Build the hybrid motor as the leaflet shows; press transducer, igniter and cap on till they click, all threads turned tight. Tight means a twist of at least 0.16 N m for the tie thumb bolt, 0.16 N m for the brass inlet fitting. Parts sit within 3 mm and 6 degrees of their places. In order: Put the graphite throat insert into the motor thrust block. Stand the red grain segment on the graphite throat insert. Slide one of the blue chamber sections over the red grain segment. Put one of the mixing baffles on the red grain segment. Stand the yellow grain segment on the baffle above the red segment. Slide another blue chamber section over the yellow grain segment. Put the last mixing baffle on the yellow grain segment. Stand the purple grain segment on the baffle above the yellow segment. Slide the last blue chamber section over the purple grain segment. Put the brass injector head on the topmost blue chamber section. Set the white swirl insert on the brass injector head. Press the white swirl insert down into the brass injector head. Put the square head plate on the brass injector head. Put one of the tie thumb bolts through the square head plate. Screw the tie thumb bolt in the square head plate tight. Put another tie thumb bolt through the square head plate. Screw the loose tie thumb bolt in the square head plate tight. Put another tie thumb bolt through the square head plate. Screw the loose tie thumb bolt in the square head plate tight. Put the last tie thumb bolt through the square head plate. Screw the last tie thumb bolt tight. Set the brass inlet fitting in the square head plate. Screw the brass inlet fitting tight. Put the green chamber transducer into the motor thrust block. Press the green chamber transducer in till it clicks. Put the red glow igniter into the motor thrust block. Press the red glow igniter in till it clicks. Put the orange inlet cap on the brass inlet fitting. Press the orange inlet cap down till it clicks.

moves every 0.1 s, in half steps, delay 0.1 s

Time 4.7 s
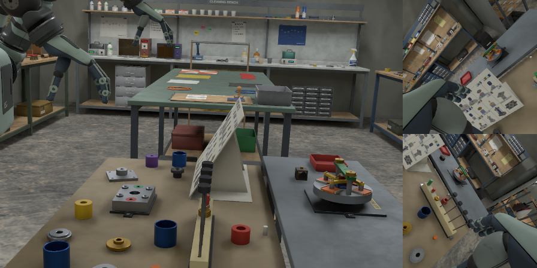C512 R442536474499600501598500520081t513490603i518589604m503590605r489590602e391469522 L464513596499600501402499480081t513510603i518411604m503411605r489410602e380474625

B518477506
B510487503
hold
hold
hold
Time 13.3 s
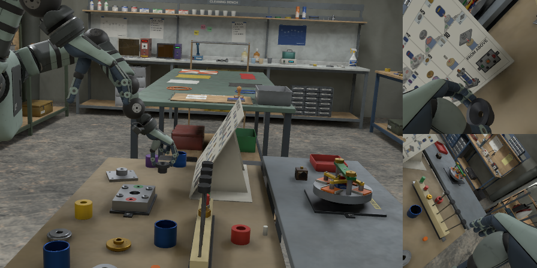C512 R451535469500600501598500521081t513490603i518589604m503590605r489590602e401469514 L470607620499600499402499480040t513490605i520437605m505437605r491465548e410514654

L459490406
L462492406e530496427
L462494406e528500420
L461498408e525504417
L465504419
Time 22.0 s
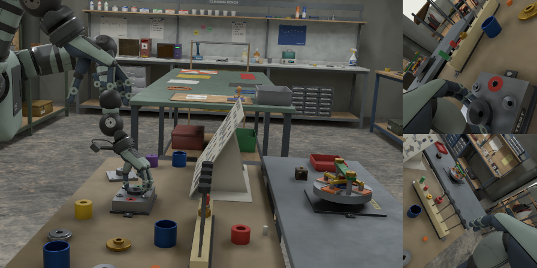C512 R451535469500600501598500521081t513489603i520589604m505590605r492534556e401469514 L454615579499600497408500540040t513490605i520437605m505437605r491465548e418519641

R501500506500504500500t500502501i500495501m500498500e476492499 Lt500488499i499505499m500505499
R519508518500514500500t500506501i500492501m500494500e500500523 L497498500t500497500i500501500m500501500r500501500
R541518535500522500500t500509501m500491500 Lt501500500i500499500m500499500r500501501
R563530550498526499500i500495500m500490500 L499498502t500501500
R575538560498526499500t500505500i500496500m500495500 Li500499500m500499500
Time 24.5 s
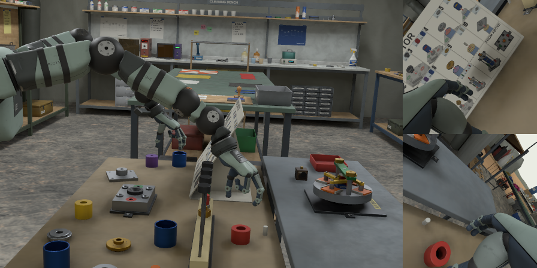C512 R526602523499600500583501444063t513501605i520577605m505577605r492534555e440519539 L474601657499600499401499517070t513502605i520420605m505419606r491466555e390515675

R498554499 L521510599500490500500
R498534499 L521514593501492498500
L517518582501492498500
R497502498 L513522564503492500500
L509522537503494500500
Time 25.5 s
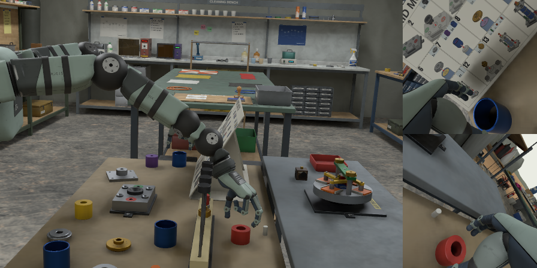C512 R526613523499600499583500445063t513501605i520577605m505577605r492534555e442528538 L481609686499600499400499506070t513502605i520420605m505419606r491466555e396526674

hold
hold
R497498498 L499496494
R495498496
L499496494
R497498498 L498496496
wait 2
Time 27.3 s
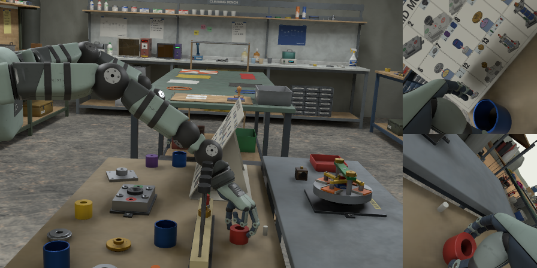C512 R526620523499600500583501444043t513510605i520565605m505566605r492534555e443534537 L482609685499600499400499506070t513502605i520420605m505419606r491466555e396526674

Rt500504500i500499500m500499500
Rt501511499i500496500m500497499r500500499
Rt501518498i500493499m500495498r500500497
Rt501517498i499493499m500493498
Rt501517498i499491499m500491498
Rr500500498
Rr500500498
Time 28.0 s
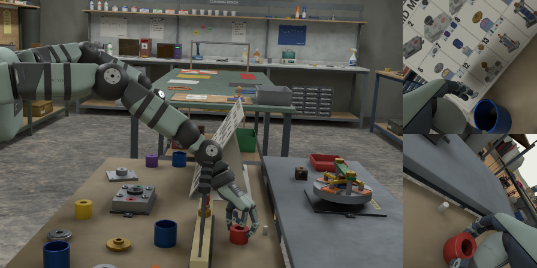C512 R526620523499600500583501444040t513511605i520563605m505564605r492534552e443534537 L482609685499600499400499506070t513502605i520420605m505419606r491466555e396526674

Rt501517497r500500498
hold
R497496498r500500498
R497482498
R497466498
R497444498r500501498
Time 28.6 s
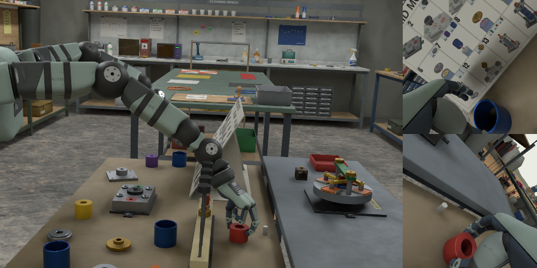C512 R526618523499600500583501444040t513511605i520563606m505564605r492534549e443533537 L482609685499600499400499506070t513502605i520420605m505419606r491466555e396526674

R494432501
R485430506
R474436513
R464442523t502517497r500501499
R458450528
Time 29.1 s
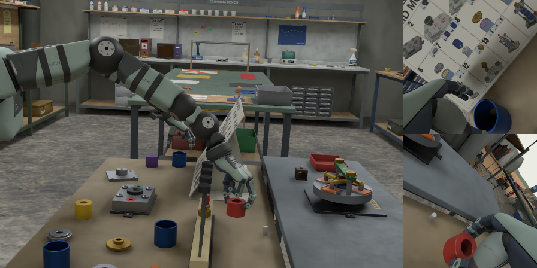C512 R523602525499600501583501444040t513511605i520563606m505564605r492535547e439518540 L482609685499600499400499506070t513502605i520420605m505419606r491466555e396526674

R451458533
R448466533e469452516
R446472536e472454506
R445474538500498500500e474456500
R442480538499486502500e474456494
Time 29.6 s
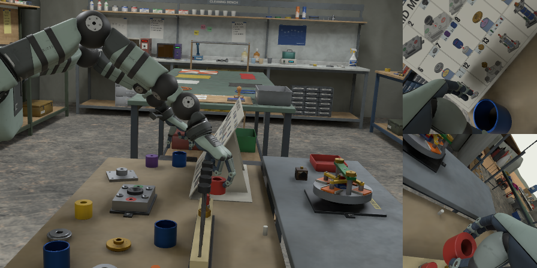C512 R510592535499600501583501444040t513511604i520563606m505564605r492536546e430504546 L482609685499600499400499506070t513502605i520420605m505419606r491466555e396526674

R442482538500472500500e476454486
R442486538500464500500e479456478
R443488539500464500500e484460472
R443490539500464500500e488466467
R443492539500464500500e489472469
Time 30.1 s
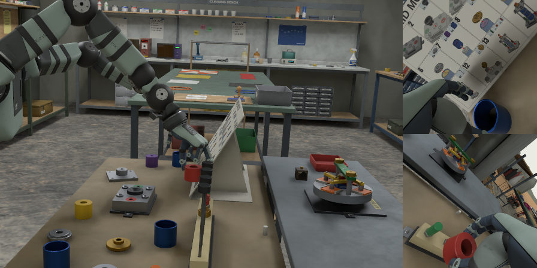C512 R495588547500600500595501468040t513511604i520563606m505564605r492536546e423491542 L482609685499600499400499506070t513502605i520420605m505419606r491466555e396526674

R442496541502464501500e485476480
R442498541502464501500e482480494
R441500540500464500500
R441502540500464500500
R442506541499464502500e490492497
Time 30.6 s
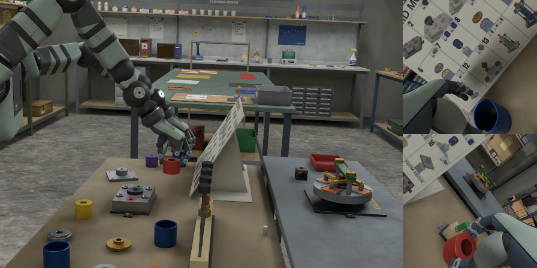C512 R480588558500600500600500502040t513511604i520563606m505564605r492536546e417484538 L482609685499600499400499506070t513502605i520420605m505419606r491466555e396526674

R442510541500464503500e505496484
R443512539502464501500e508500486
R445516538502464501500
R445522538500464500500
R445526538500464500500
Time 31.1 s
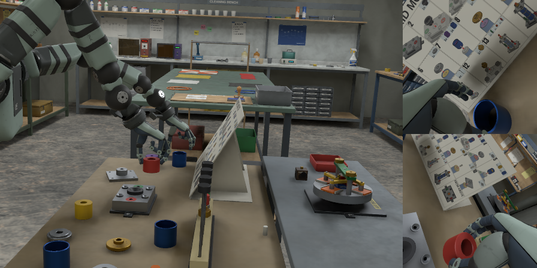C512 R466591570499600500594501534040t513511604i520563606m505564605r492536546e416482536 L482609685499600499400499506070t513502605i520420605m505419606r491466555e396526674

R449534536502464501500
R455542531502464501500
R467546522503464500500
R479544514501464498500t500517498i499491498
R488532506500466500500
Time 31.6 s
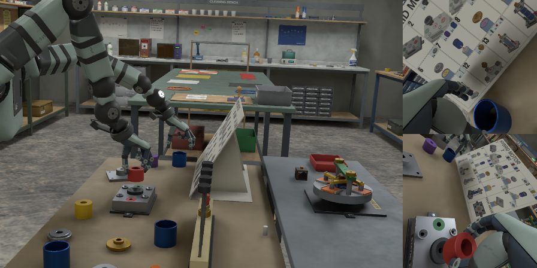C512 R454602579499600500578500563040t513511604i520563606m505564605r492536546e421487539 L482609685499600499400499506070t513502605i520420605m505419606r491466555e396526674

R494522501500472500500
R497510498502484501500
R498502499
R498498499500498500500
hold
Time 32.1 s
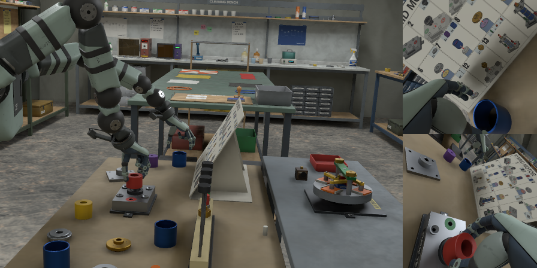C512 R454606579499600501566500575040t512511605i520563605m505564605r492536546e427492536 L482609685499600499400499506070t513502605i520420605m505419606r491466555e396526674

hold
hold
R500502500
R500506503499500502500
R499508502
R498508499t502518497
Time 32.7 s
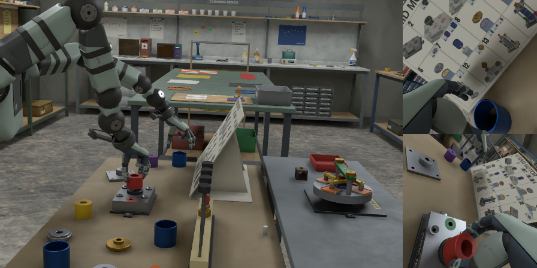C512 R454606580499600500566501576040t512511605i520563605m505564605r492536546e427493537 L482609685499600499400499506070t513502605i520420605m505419606r491466555e396526674

R498506499
R498504499
hold
hold
hold
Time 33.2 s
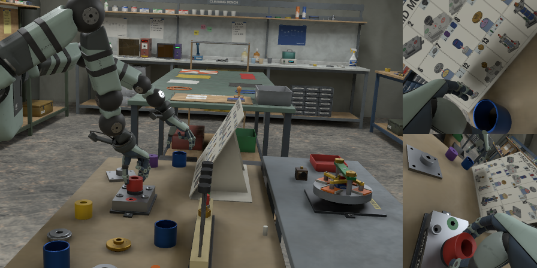C512 R454608580498600500566501576040t513511605i520563605m505564605r492536546e428494538 L482609685499600499400499506070t513502605i520420605m505419606r491466555e396526674

Rt501509499i500496499m500496499 L497506498t500498500i500503500m500503500
Rt500499500i500499500m500499500 L497516498t500496500i500505500m500505500
R500498497i500501500m500501500 L497524498500502500500
R500496497 L497524498t500497500i500505500m500505500
Rt500501500i500501500m500502500 L497518498t500497500i500505500m500505500
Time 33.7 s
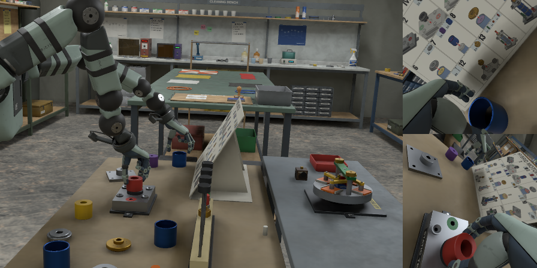C512 R454608580498600500565501576043t513509605i520563605m505564606r492536546e428494537 L481612685499600499400499506063t513499605i520424605m505423606r491466555e397528674

R497494498500498500500t500499500i500502500 L500510497t500497500i500505500m500505500
R497476498500486500500t500496500i500506500m500505500 L500504497t500497500i500505500m500505500
R497454495500474500500t500493500i500510500m500508500r500499504 Lt500497500i500505500m500505500
R491434485500468500500t500491500i500512500m500511500r500498505 Lt500497500i500505500m500505500
R482430471500468500500t500490500i500512500m500512500r500497506 Lt500497500i500505500m500505500
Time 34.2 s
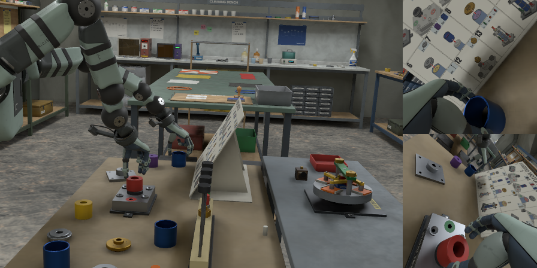C512 R454601579498600499556502583055t512504605i520572605m505572606r492535548e426491534 L482615685499600499400499507051t513495605i520431605m505431606r491466555e397530673

R468456447500468500500t500492500i500509500m500509500r500499505 Lt500501500i499500500m500501500
R456490424502468501500t500496500r500500504 Lt500494500i499502500m500502499
R450510412502466501500 Lt500488500i499504500m500504499r500500498
R451516410501466498500 Lt500484499i500507499m500506498
R449520413500468500500r500500501 Lr500500498
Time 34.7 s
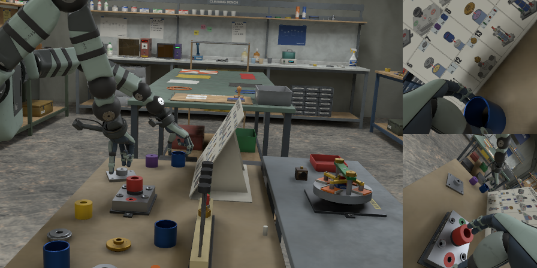C512 R445595565499600500531501595075t512495605i520583605m506582606r492534555e424484516 L481615685499600499400499507049t513494605i520433606m505433605r491466555e397530673

R449524416500468500500 Lt501485499i499508499m500508498r500500498
R450526415500466500500 Li499508499r500500498
R450528415500466500500 Lr500500498
R452530416500466500500 Lr500500498
R452534416500466500500 L498494496
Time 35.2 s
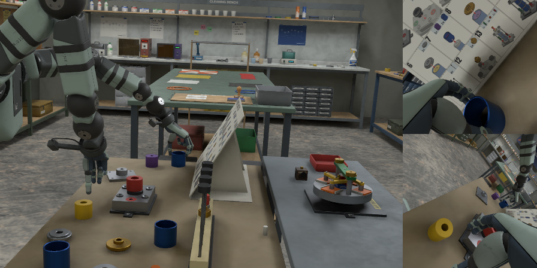C512 R430602541499600500499500600074t512496605i520583605m506582606r492534556e426488498 L481615685499600499400499507048t513493605i520433605m505433605r491466551e397531673

R453536417500466500500 L495476491r500499498
R454538420500468500500 L492458478e488472506
R458538431500468500500 L486448450e478458508
R467538445500468500500 L480448423r500499498e478452505
R479532463500468500500 L476452407e482452501
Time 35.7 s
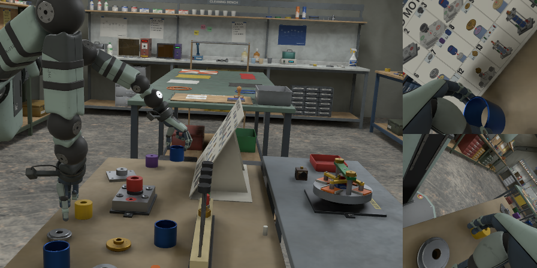C512 R419612522499600501470499595074t512496605i520583605m506582606r492534556e428496486 L479607678500600499400500506047t513493605i520434605m505433605r491465549e394525675

R489526478500474500500 L476460402e488460496
R495514491500484500500 L474466400e496466492
R497504498 L474468400e502470488
L474470400
L473472399
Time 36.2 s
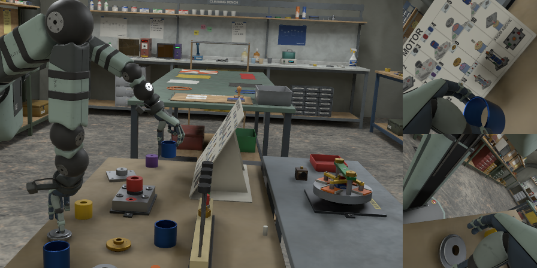C512 R417617517499600501455499589074t512496605i520583605m506582606r492534556e432500488 L474598655499600500400499507047t513493605i520434605m505433605r491464547e390514674

L474476398
L474476398
L474478398499500502500
L474480398
L474482398
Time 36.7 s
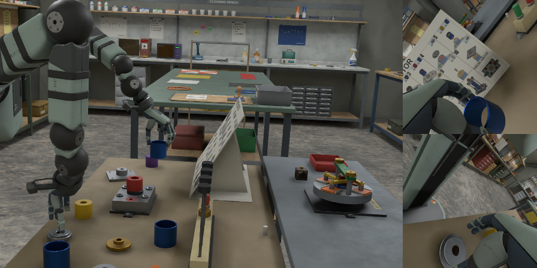C512 R416617518499600501455499589074t512496605i520583605m506582606r492534556e432500488 L466592625499600500400499507048t513493605i520434605m505433605r491464547e395505666

L472484396e538478439
L471486398e539480431
L471490398e540482424
L472492396500500500500e537484415
L473498399e535490411
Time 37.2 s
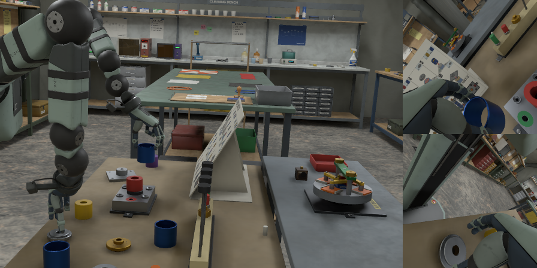C512 R416617517499600501455499589074t512496605i520583605m506582606r492534556e432500488 L459588598499600500400499507048t513493605i520434605m505433605r491464547e404498649

L476504412e530496417
L479510427500500500500e526504429
L484518452
L491520475
L496512492
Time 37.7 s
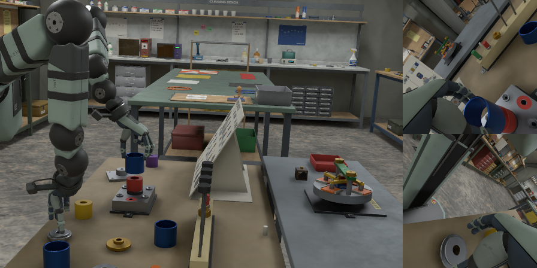C512 R416617517499600501455499589074t512496605i520583605m506582606r492534556e432500488 L453591579499600501400499507048t513493605i520434605m505433605r491464547e412497629

hold
hold
hold
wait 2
R498500503 L498498506
hold
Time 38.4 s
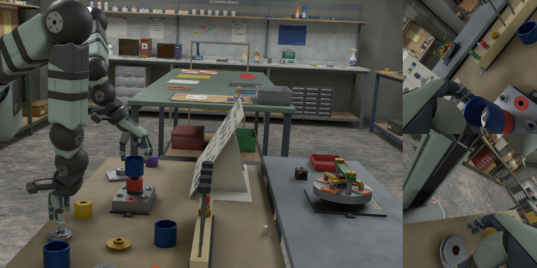C512 R417617517499600501455499589074t512496605i520583605m506582606r492534556e432500488 L453592579499600500400499507048t513493605i520434605m505433605r491464547e413498628

R498498503
hold
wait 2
L499502502
L499506502
L500506500499500502500
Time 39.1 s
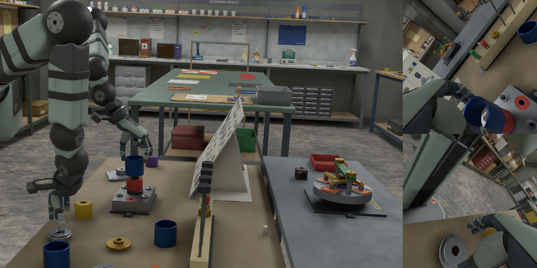C512 R416617518499600501455499589074t512496605i520583605m506582606r492534556e432500488 L453592579499600500400499507048t513493605i520434605m505433605r491464547e412499628

L500506500
L500508503497500500500
L499510502
L499510502
L497510500
